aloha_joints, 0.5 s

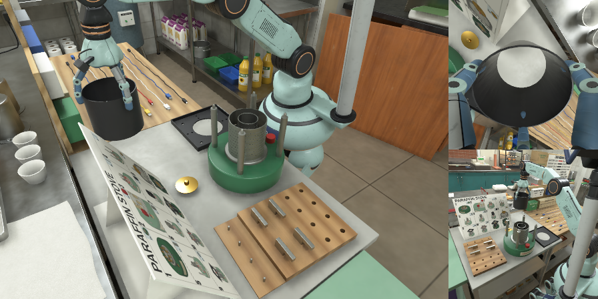R joints 1 35 41 0 90 71, 612 -11 253, 5 -1 -100, 30 -95 2, 128, tips 0 -72 147, 62 37 147, -62 36 147. Torso joints 216. Base. Camera 740 706 627, -43 -64 -64, -83 56 0
[0.017, 0.613, 0.722, -0.003, 1.579, 1.244, 0.90, 0.000, -0.072, 0.147, 0.062, 0.037, 0.147, -0.062, 0.036, 0.147, 0.216, 0.000, 0.000, 0.000]

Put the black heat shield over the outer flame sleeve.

[-0.087, 0.332, 1.057, -0.017, 1.531, 1.306, 0.80, 0.000, -0.051, 0.150, 0.033, 0.018, 0.149, -0.033, 0.019, 0.149, 0.216, 0.000, 0.000, 0.000]
